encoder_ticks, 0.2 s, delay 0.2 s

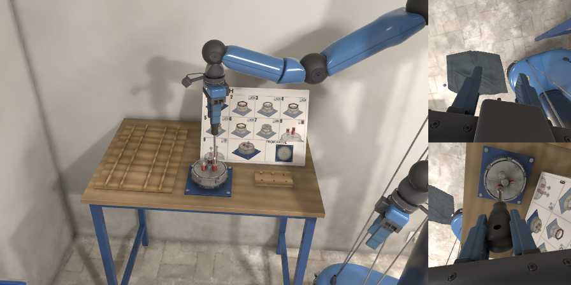R joints -2 53 55 0 -108 167, 704 -191 289, 0 0 -100, 27 -96 0, 31. L joints 0 -37 138 0 -80 -29, 286 215 144, 34 0 -94, -45 -88 -17, 50. Torso joints 830. Base. Camera 748 906 920, -3 -83 -56, -100 4 1
2022,2646,2672,2048,824,3945,31,2045,1626,3613,2047,1132,1721,50,830,0,0,2048

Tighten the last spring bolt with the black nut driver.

2020,2649,2684,2047,809,3739,22,2045,1626,3613,2047,1132,1722,50,830,0,0,2048
